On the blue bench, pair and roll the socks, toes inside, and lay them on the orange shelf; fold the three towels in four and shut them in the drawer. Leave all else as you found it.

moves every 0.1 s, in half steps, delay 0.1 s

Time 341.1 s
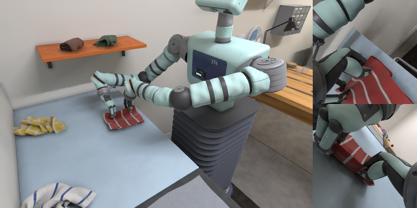C532 R447648451505600493553491416000t514536602i517549605m504547604e486623514 L468647465505600493553492416016t513475604i518446605m504446606e526587397

L499500502t500505500i500495500m500495500e495486507
L501500503e497488505
Lt500506500i500494500m500494500e497490505
L502500501t500504500i500497500m500497500
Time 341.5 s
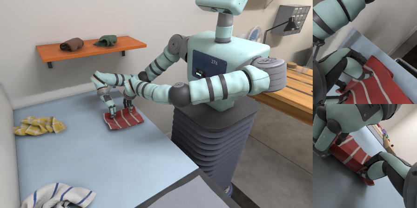C532 R447648451505600493553491416000t514536602i517549605m504547604e486623514 L467647466505600493553492416026t513480604i518441606m504441606e525584398

L501500503t500507500i500494500m500494500
L502494501i500495500m500495500
L503482499e491472496
L503474499e490462493
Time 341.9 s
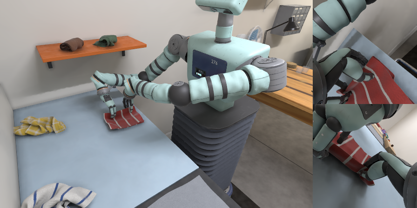C532 R447648451505600493553491416000t514536602i517549605m504547604e486623514 L467645466504600493553492416038t513486604i518435606m504435606e525581398

L502472497
L504472498
L504472498
L508476481502496501500
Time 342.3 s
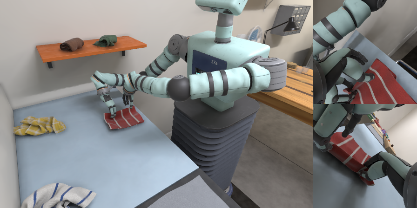C532 R447648451505600493553491416000t514536602i517549605m504547604e486623514 L467639466504600493553492416039t513487604i518434606m504434606e523576396

L520480453503486502500
L529484433505482503500
L533484428504480505500e516476409
L534484429505480503500e522480415
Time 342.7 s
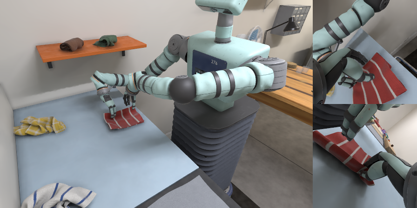C532 R447648451505600493553491416000t514536602i517549605m504547604e486623514 L472634453502600496563496423039t513487604i518434606m504434606e525570378

L533486431505480503500
L532486429505480503500
L532486429507480505500
L532486429505480503500
